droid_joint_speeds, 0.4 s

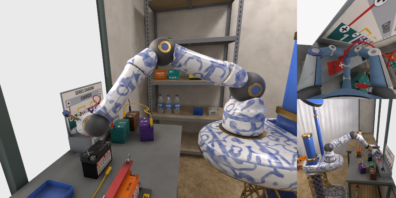R joints 0 61 22 83 71 -75 26, 725 -57 120, 57 -76 -31, -69 -65 32, 7, tips 0 -16 131, 8 6 131, -6 5 131. Torso joints 518. Base. Camera 392 566 393, 5 -97 -26, -100 -4 -4

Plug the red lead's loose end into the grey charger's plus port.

[0.00, 0.00, 0.00, 0.00, 0.00, 0.00, 0.00, 1.00, 0.000, 0.000, 0.000, 0.000, 0.000, 0.000, 0.000, 0.000, 0.000, 0.000, 0.000, 0.000, 0.000]
